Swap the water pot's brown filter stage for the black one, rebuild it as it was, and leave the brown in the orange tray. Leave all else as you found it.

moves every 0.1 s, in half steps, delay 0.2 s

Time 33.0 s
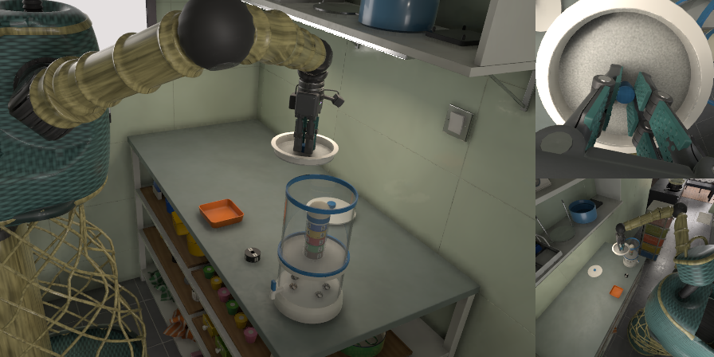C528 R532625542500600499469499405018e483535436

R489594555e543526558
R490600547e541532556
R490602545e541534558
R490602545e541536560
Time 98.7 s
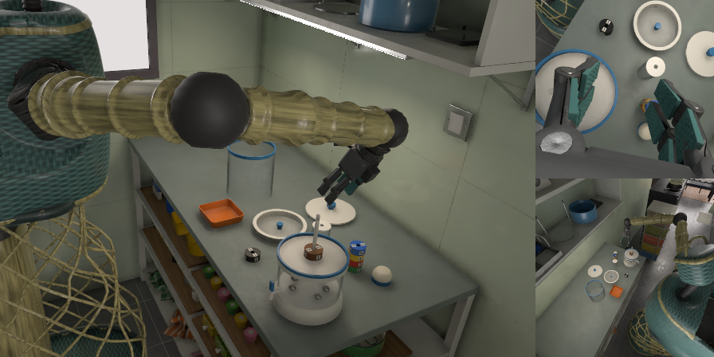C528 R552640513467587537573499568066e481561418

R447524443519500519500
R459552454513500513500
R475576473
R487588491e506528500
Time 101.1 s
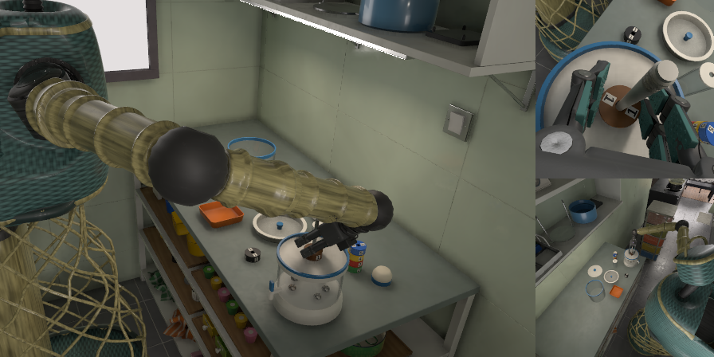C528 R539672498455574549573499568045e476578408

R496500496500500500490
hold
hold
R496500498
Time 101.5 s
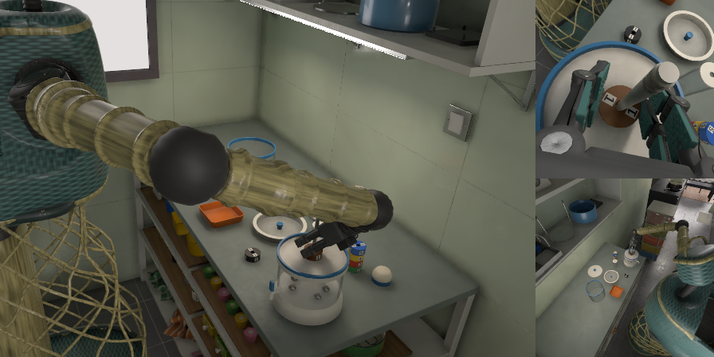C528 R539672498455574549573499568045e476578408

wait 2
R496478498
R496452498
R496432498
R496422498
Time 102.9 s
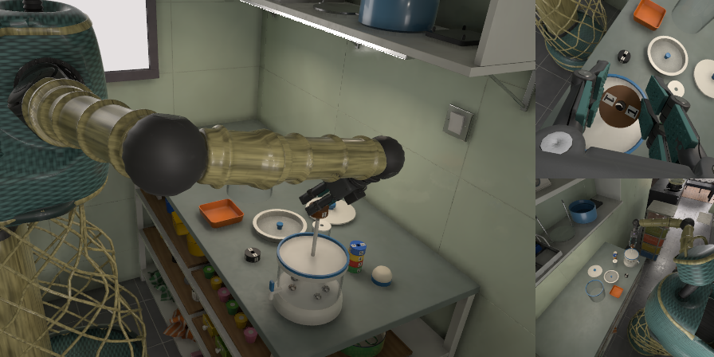C528 R538639498455575549573499568045e468571402

R467504548500486502500
R453524565500482500500
R444538575500478500500
R440546581500478500500e540494540
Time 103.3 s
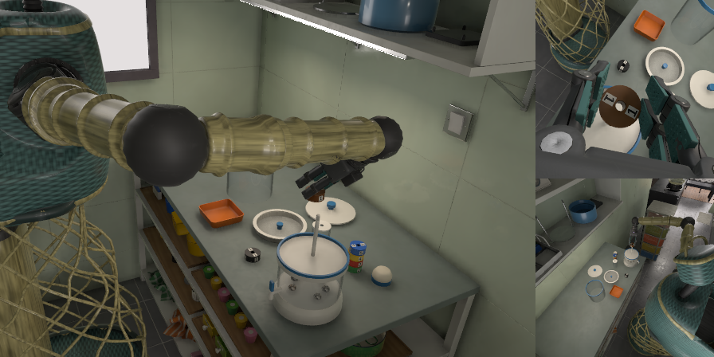C528 R534633504451574546569500572045e470568404

R440552581500476500500e542498542
R440552579502476500500
R442552579502476500500
R442552581500476500500
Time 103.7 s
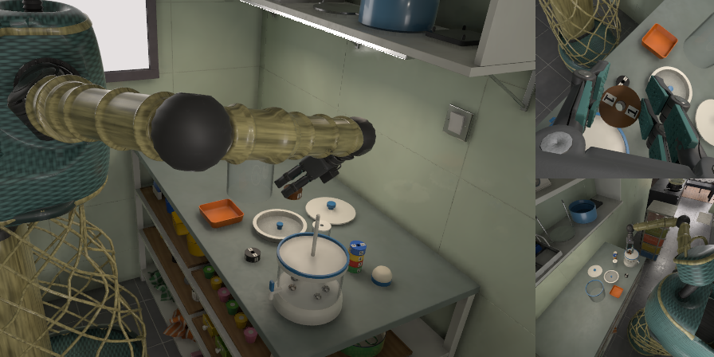C528 R522642520444574537556500583045e478566413

R440552581500478500500
R440554581500478498500
R442552579502476498500e552512575
R442552579502476500500
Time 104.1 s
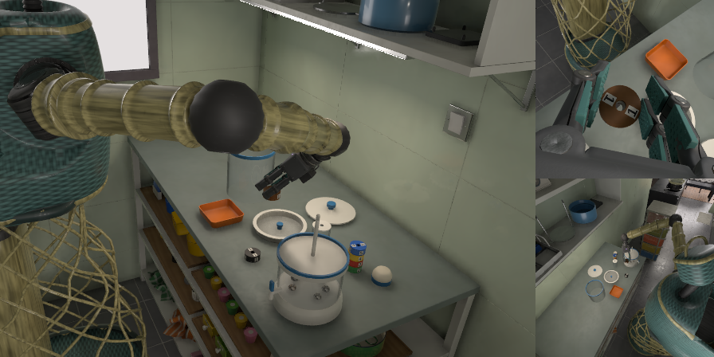C528 R510654537438574526540501592045e490565427

R442554579500478500500
R442552579500478500500
R442552579500476500500
R442552579502476500500e541526600
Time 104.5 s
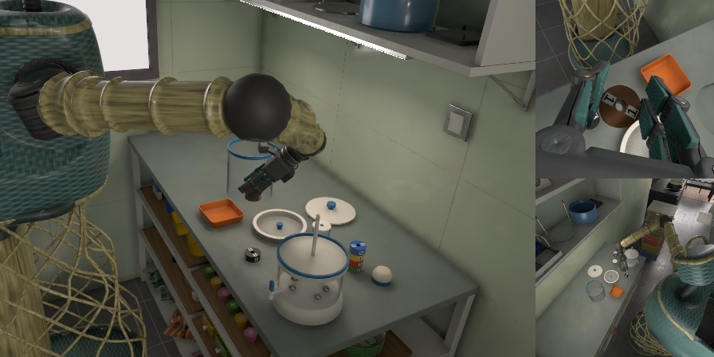C528 R497666555435574515523500597045e501567446

R442552579502478500500e538534606
R442554577502478500500e532530606
R442552579500476498500e528532615
R444552577500476498500
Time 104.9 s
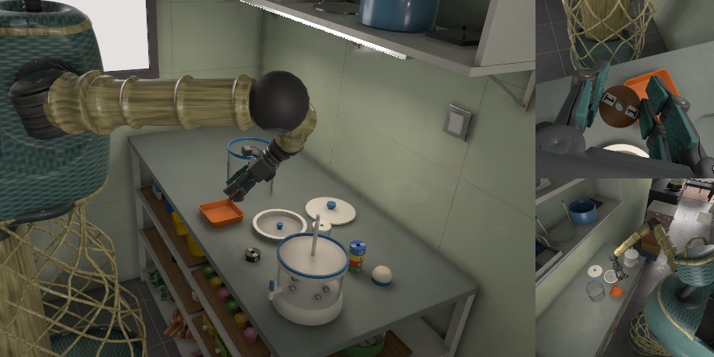C528 R485677572433574503505500600045e511573469

R448548571502480500500
R457546558502482500500
R474540537
R487534519500496498500
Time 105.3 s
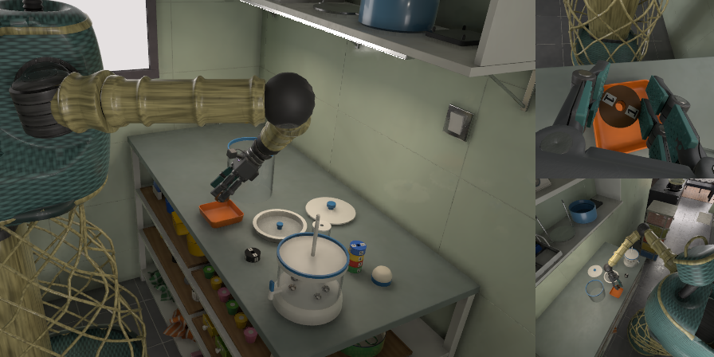C528 R473689588433574491487500599045e516580494

R496520504
hold
hold
hold
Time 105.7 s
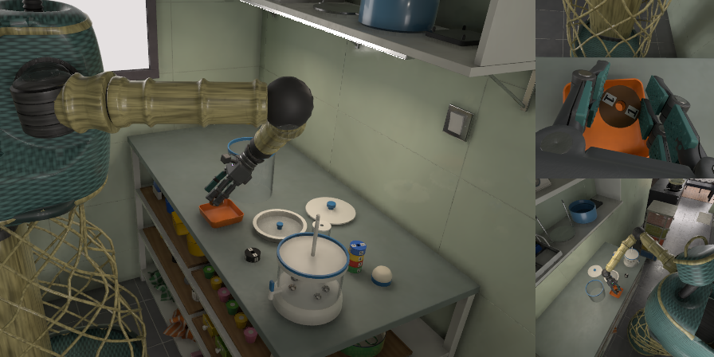C528 R469696593434574487482500598045e516585503

R498516500
R498534500
R500546500
R500548500
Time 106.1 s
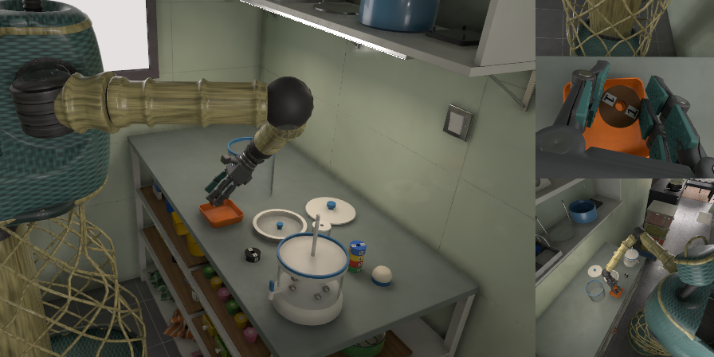C528 R469697593434574488482500598045e516585503

R500542500e502534506
R500530500
R500514500
R498504500500500500513
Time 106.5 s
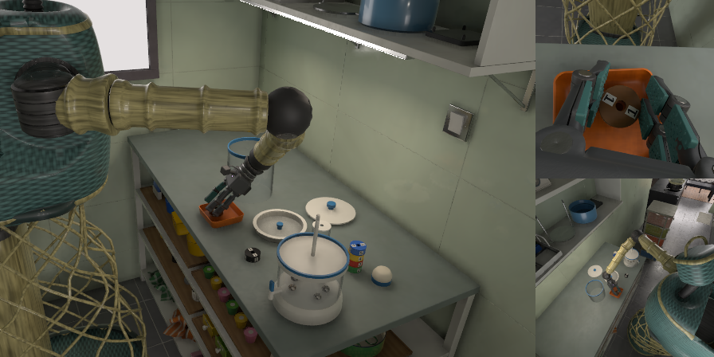C528 R469707593434574487482500598045e516592506

R498502500
hold
hold
hold
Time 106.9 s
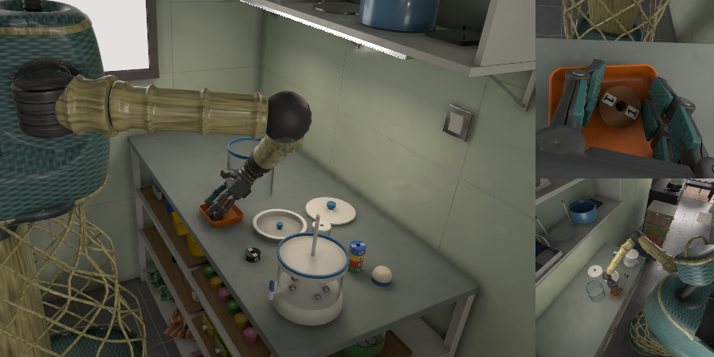C528 R469709593434574488482500598059e516594506

hold
R500478500
R502454498500500500508
R507438488
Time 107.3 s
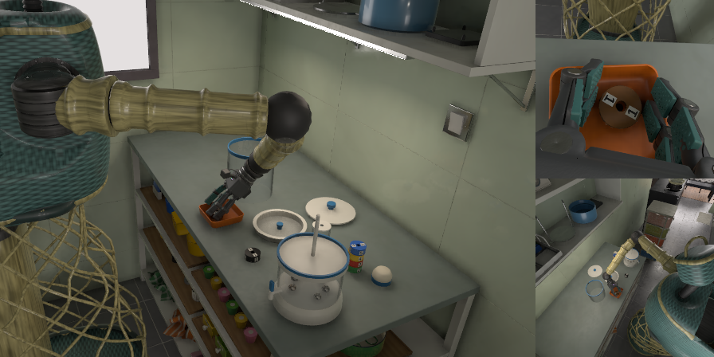C528 R469709593434574488482500598058e516594506

R515438473
R531452450
R544472428e496480418
R551484413
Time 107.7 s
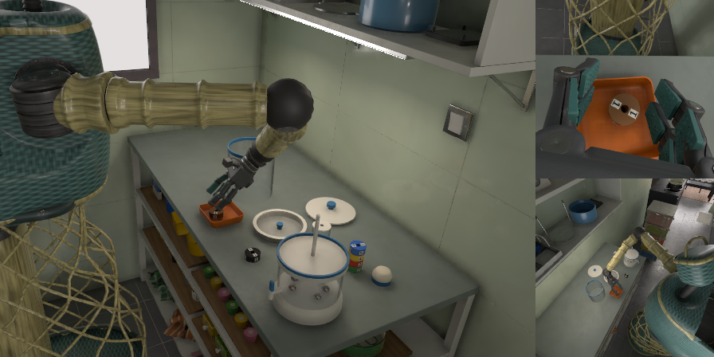C528 R471696589434575488482500598066e516585500

R555488405
R555488405
R557486407e481486415
R557488405e480492419
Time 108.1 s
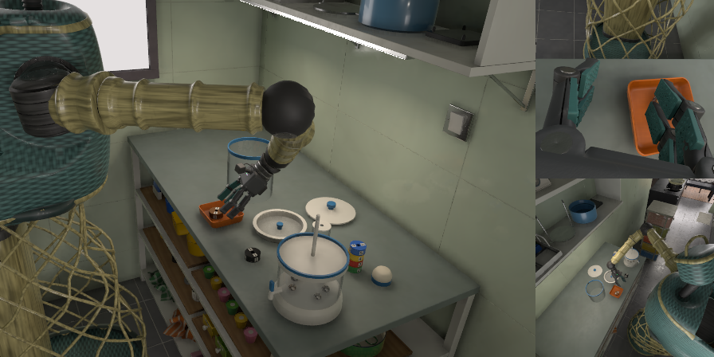C528 R483693570434574488482500598066e515581482

R555490405e478490423
R551496413e478488433
R544506426e483500449
R531526450
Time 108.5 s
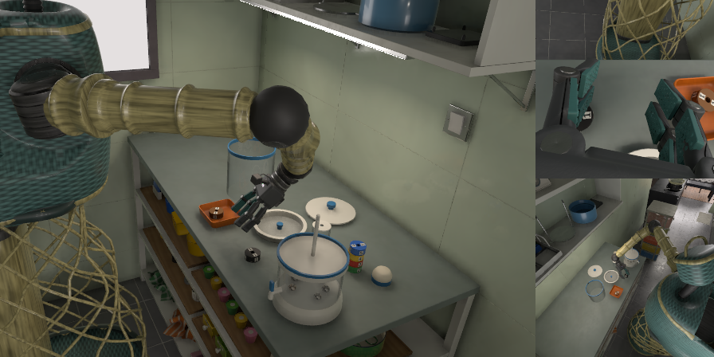C528 R495690549434574489482499598066e510578464

R518548471
R507552488
R502540498
R500522500
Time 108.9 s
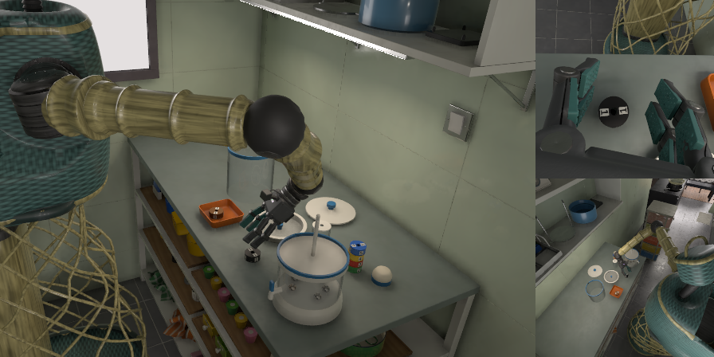C528 R501697540434574488482500598066e508580457

hold
hold
hold
hold
R498500502
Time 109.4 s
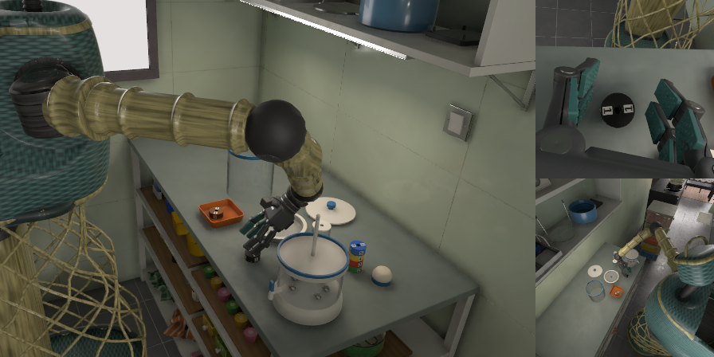C528 R501701539434574488482500598066e509583458

hold
hold
R500498502
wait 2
R496518500
R494536498
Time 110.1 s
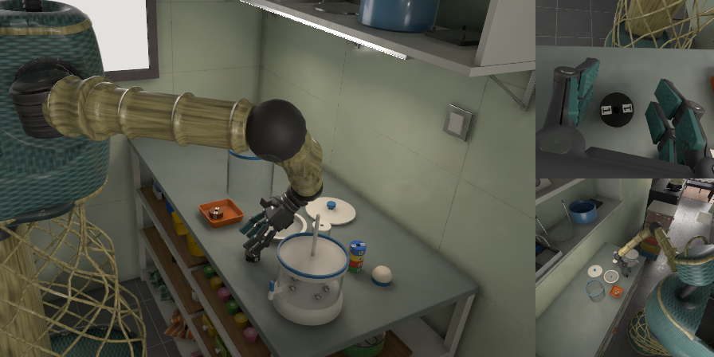C528 R501701540434574488482500598066e509583459

R494542498
R498534500e502522504
R498518500e500514498
hold
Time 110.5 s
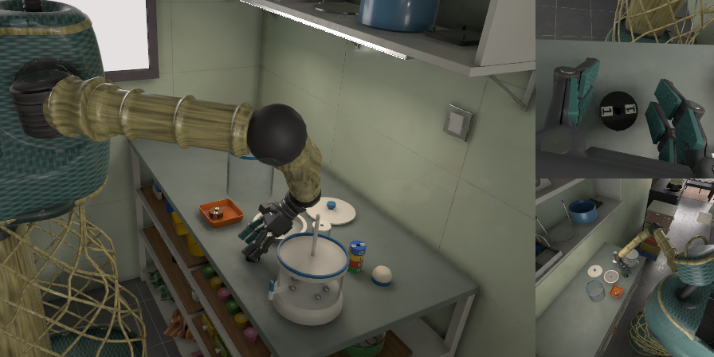C528 R500707539434574488482500598066e510586461

R500498502
R500500502500500500460
R500500502500500500460
R500500500500500500460
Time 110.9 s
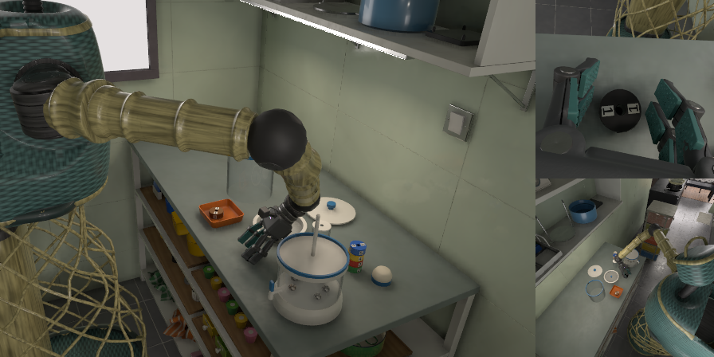C528 R500710539434574488482500598066e510588461

R498500500500500500460
R498500500500500500490
R500500500500500500490
R500500500500500500490
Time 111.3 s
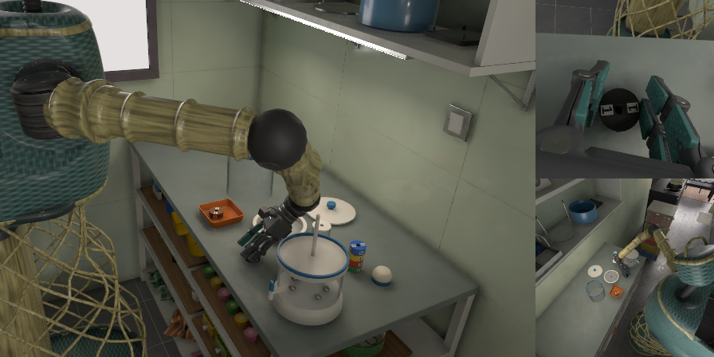C528 R500710540434574488482500598045e510588461

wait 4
R500478500
R500454500
R500428502
R498410502e487452473
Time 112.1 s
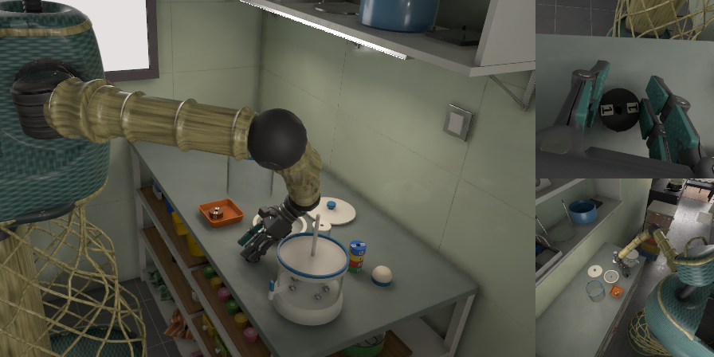C528 R500708539434574488482500598045e510587460

R504398498e482448467
R507398490500502500500e478450461
R517406481500516502500e469456444
R529414472498530502500e462466432
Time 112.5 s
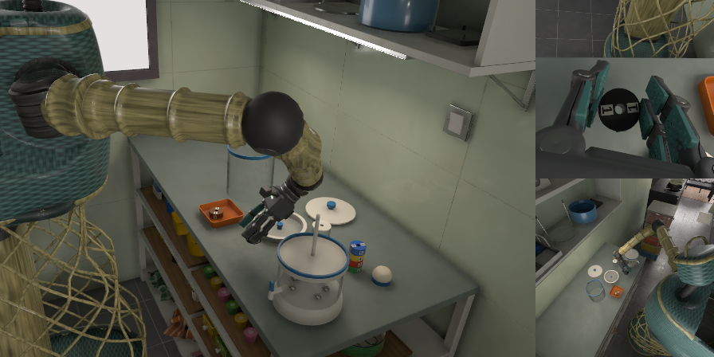C528 R500690539435575488482500598045e507577454

R536420462498536502500e456474422
R540422458500536500500e449480417
R540424456500536500500e448482421
R542424456500536502500
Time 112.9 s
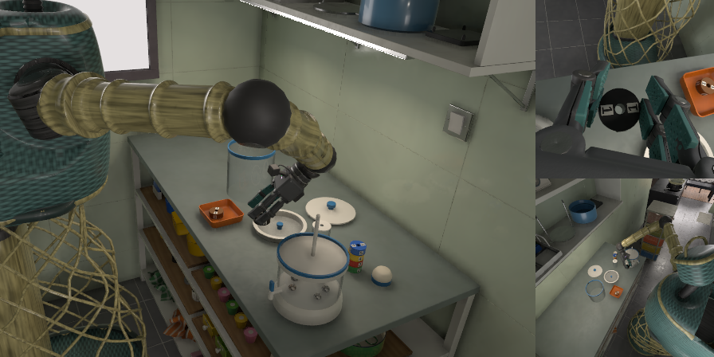C528 R506671533433574500500500600045e499569440

R544426456500536502500
R545430452498536500500
R547434449498536500500
R549436447500536500500
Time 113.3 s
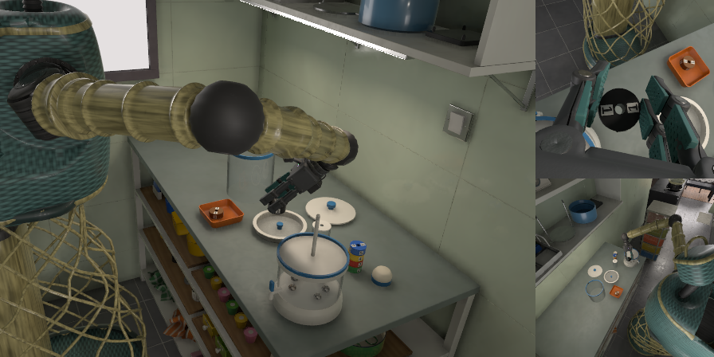C528 R515655523436574519527499596045e487565424

R551438447500536500500
R551442445500534500500
R551448445500534500500e460514458
R549458445500532500500
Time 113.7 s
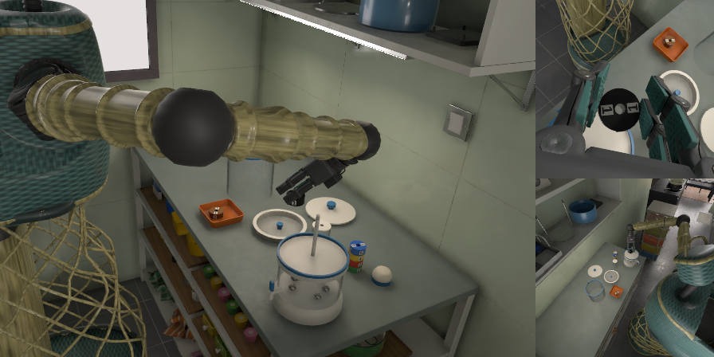C528 R526641512443574535552500585045e476565411

R540476458500524500500
R527496473498516500500
R513516489498508500500
R504524498
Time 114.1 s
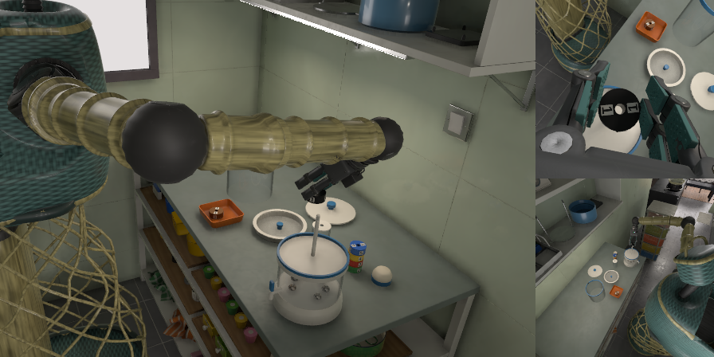C528 R536632500452574548570499571045e468567404

R498516502
hold
R498500502
hold
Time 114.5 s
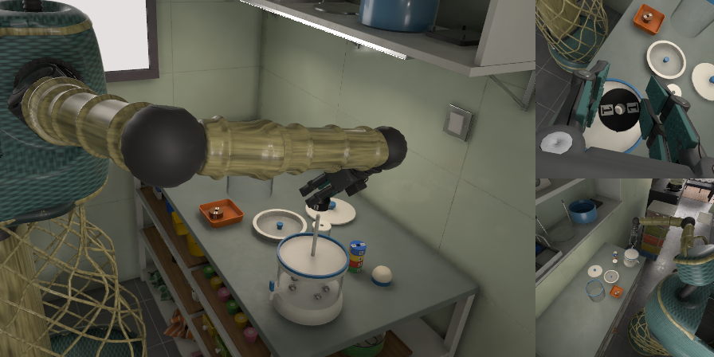C528 R538635498454574549573500569045e468568403

hold
R500508504
R502516506
R502518504
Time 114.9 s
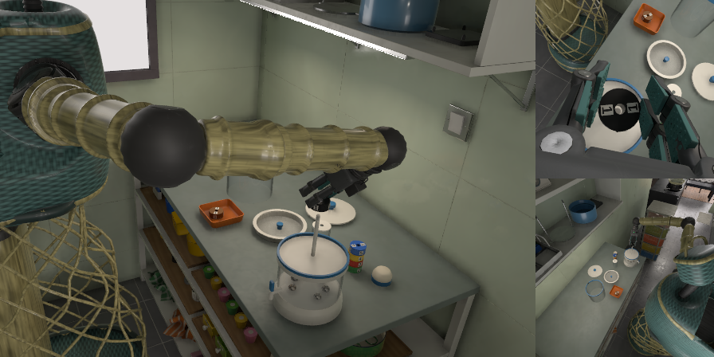C528 R538636498454574549573500569045e468568403

R500518502
R498516500
R498514500
R498512502
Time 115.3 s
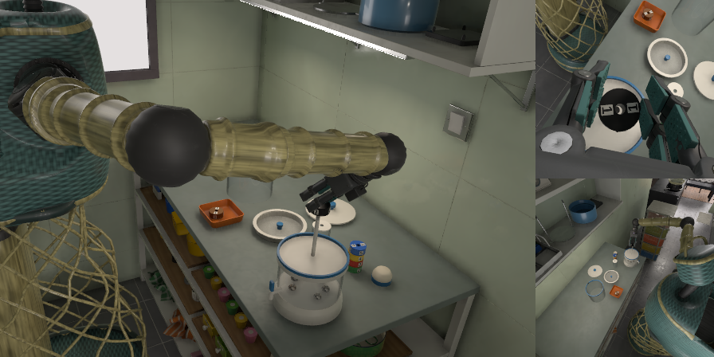C528 R539640499454574549573500569045e470569404

R498512502
hold
hold
R498506502500502500500
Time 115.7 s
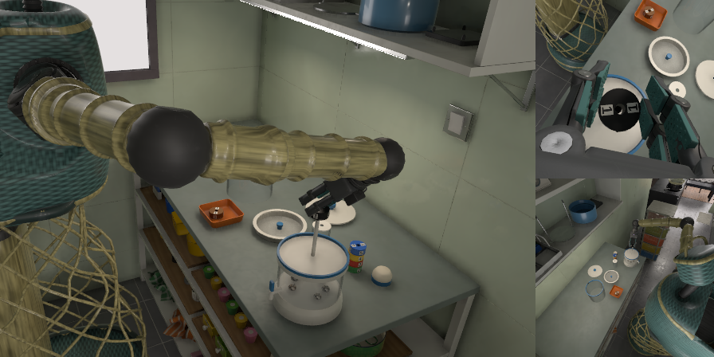C528 R538642499454574549573500569045e470569404

R496504502
R496504500
hold
R500502498
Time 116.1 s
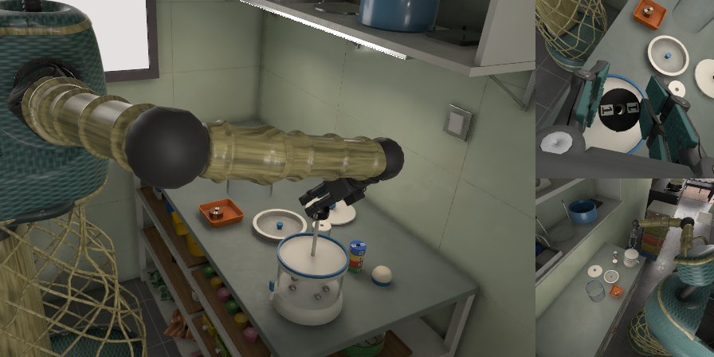C528 R538642499455574549573500568045e470569404

R502498498
hold
R504498500
hold
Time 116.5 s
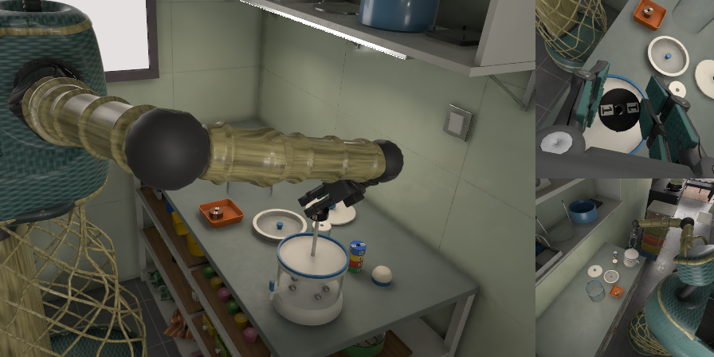C528 R538643499454574550573500568045e470570404

R502498502
hold
R502498502
R500498502
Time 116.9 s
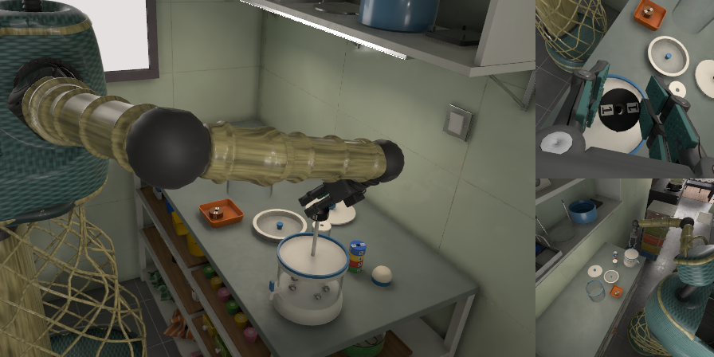C528 R538643499454574549573500568045e470570404

R498498502
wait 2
R498500500
hold
R500502500
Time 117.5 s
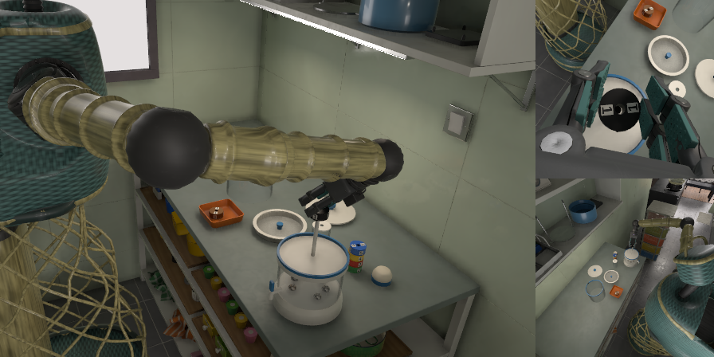C528 R538643499455574549573500568045e470569404

R500502500
hold
hold
hold
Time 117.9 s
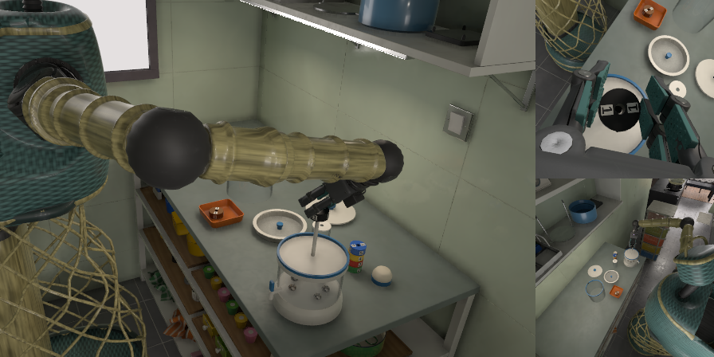C528 R538643499454574549573500568045e470570404

R500520500
R500542500
R500558500
R500562500
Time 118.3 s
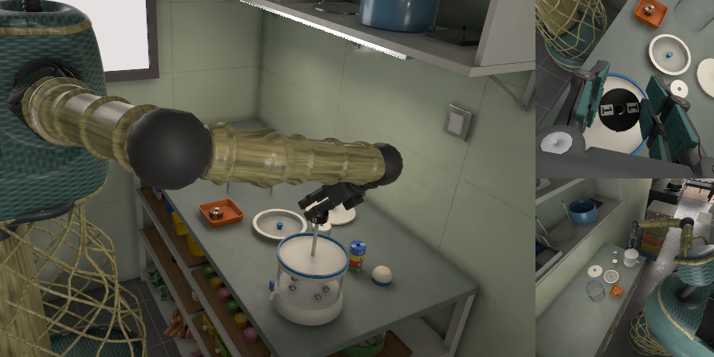C528 R538646499454574549573500568045e470570404

R498566500
R498564500e515520509
R500562500e515520509
R500558500e515514511
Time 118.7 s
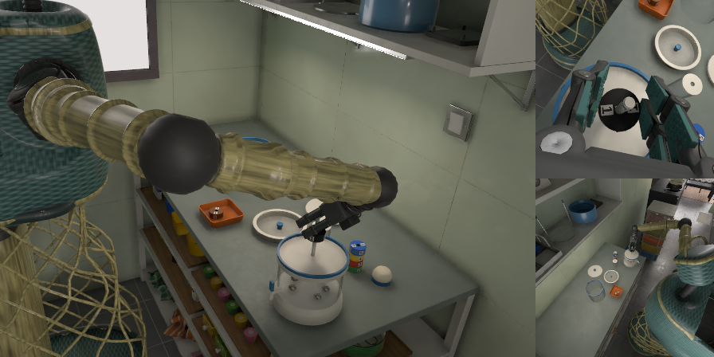C528 R538660499454574549573500568045e473573406

R498546500e513512509
R498532500e508512506
R498516500
R498504500498500500520
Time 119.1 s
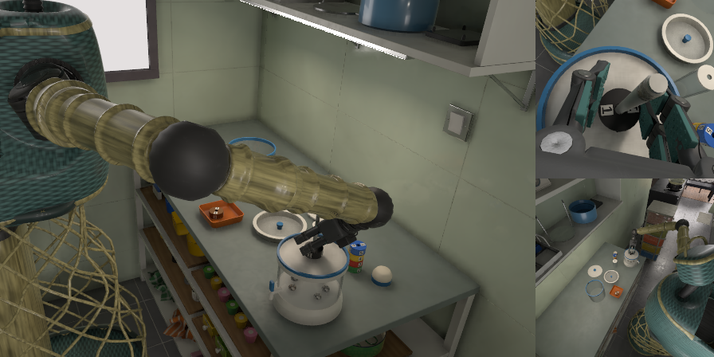C528 R538671499454574549573500568045e476576408

hold
hold
hold
hold
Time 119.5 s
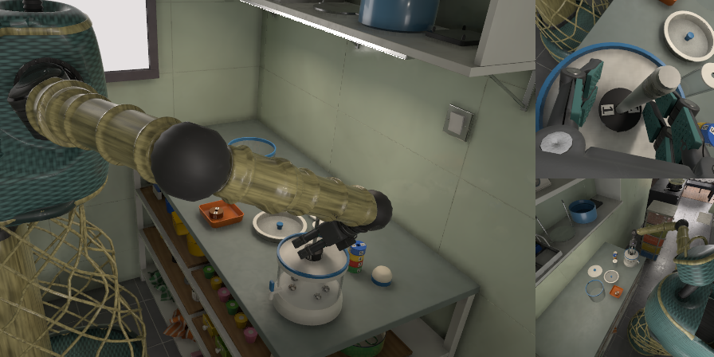C528 R538673499454574549573500568066e477577409

hold
hold
R500478502
R500452502
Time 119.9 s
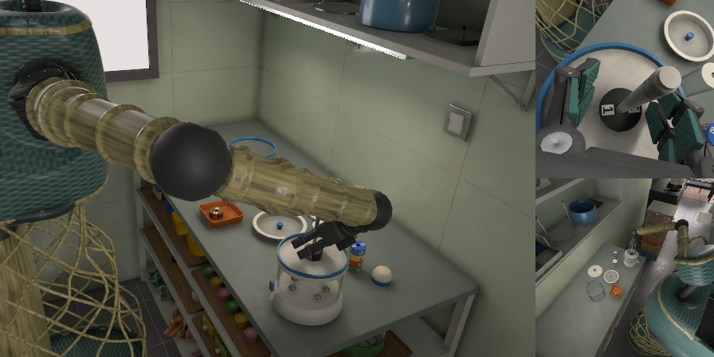C528 R538673499454574549573500568065e477577409

R498422502
R498404502
R500396502
R500398502
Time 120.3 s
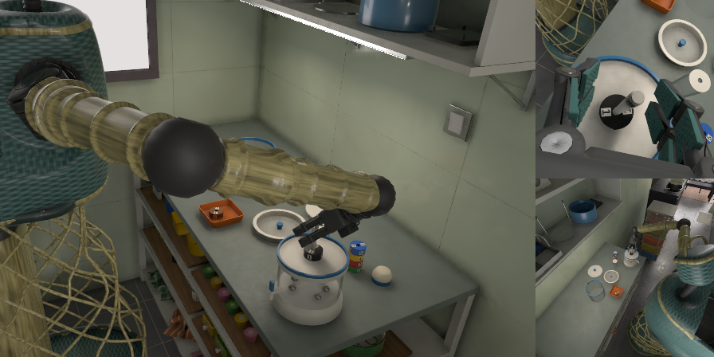C528 R538661499454574549573500568065e474574407

R504416508e490484495
R511436515498498498500
R528464533494498492500
R543486550487500489500
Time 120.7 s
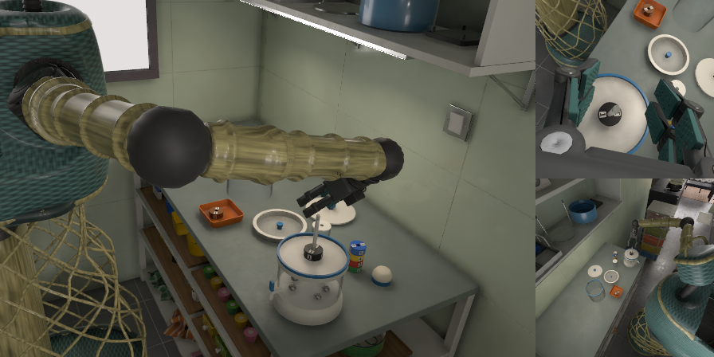C528 R539641500455575549573500568065e470569404

R551500559483500485500
R553508561483500483500
R547526556483500483500
R541550546483500483500
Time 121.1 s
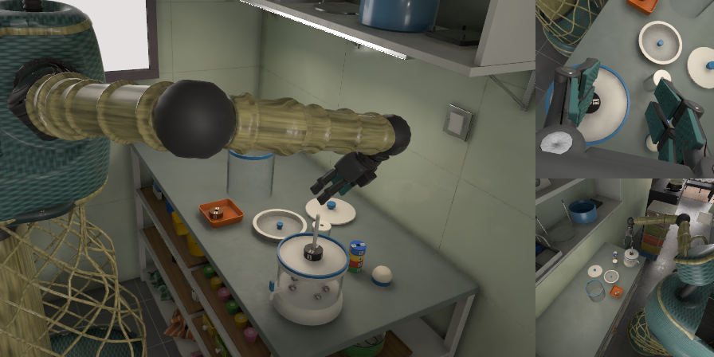C528 R549638510462583541573500569065e477562413

R542570544481500481500e545494562
R547580548479500479500
R547586552477500477500
R545586552477500477500
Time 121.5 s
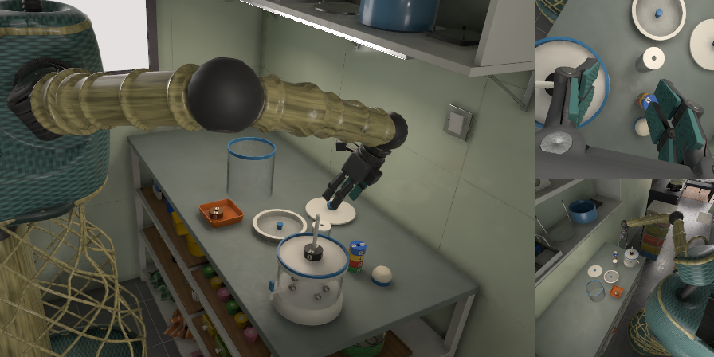C528 R558650520472592529573501569065e488557427

R543588550479500477500
R540590546479500477500e545504592
R538588538479500477500e541510588
R532578534483500479500
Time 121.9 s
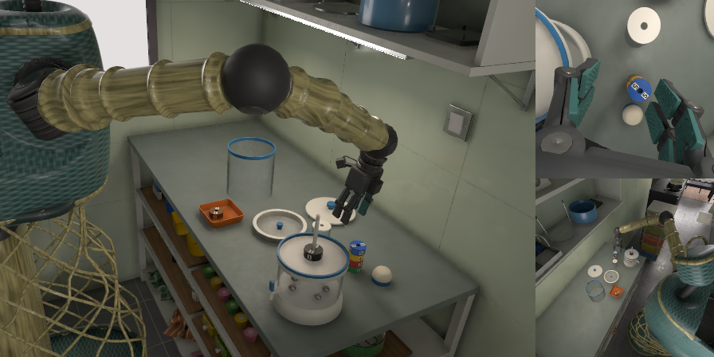C528 R568669531487598513573501569065e499556447

R521560523487500485500
R511540513491500490500
R502520504
R500506500
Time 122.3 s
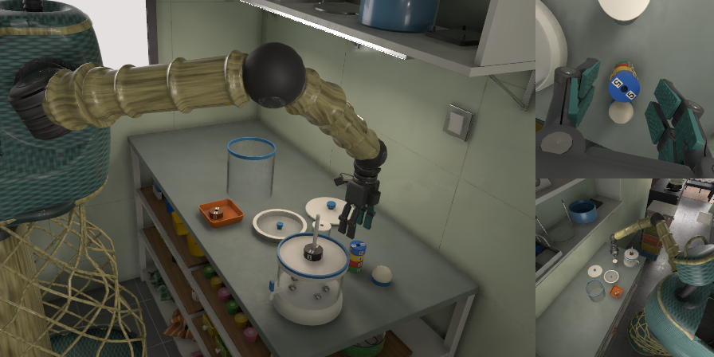C528 R574684537499600501573501569065e506559464

hold
hold
R502520500
R504542500
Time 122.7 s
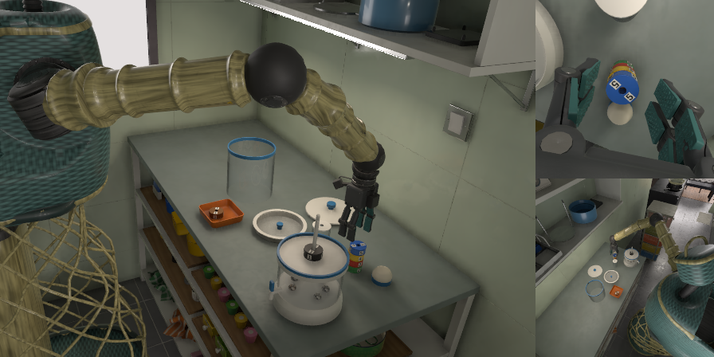C528 R575685537500600500573500569065e507559467

R504566498
R502578500e515550513
R498584500
R498578500
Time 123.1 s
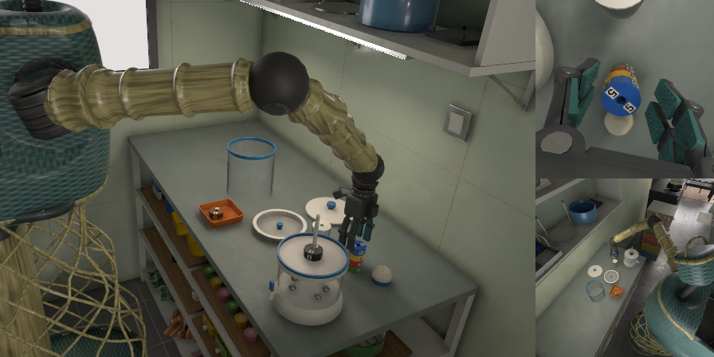C528 R576696537500600500573500568065e509564469

R498560502
R498538502
R498518502
hold
